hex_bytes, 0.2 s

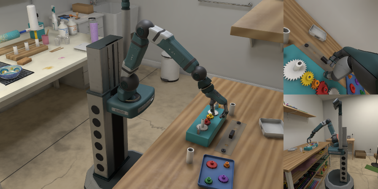R 390 813 1276, 1 100 -1, 86 -1 -51, 27, tips 15 26 125, 24 68 125, 6 68 126. Base. Camera 925, 0 48 88, 100 0 0

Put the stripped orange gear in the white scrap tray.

80669B79F800800800B80800800800800800800800800800800800800
